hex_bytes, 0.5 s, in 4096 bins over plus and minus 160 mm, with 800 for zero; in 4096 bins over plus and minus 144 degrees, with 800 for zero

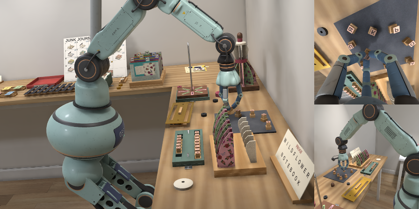R 231 531 1494, 0 100 1, 54 1 -84, 11, tips 0 -11 148, 13 7 147, -13 7 147. Base. Camera 604, -4 31 95, 99 11 0

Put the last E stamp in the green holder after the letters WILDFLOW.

1C48D87AE7FD801963FFF800800800800800800800800800800800800
